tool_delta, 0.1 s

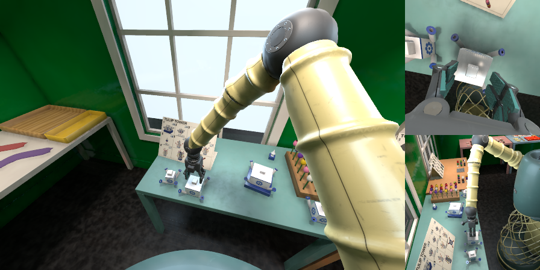R -43 660 479, 0 100 0, 95 0 -31, 70. Base. Camera 793, 0 61 79, 100 0 0

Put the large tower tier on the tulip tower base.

R500500504 B500500500
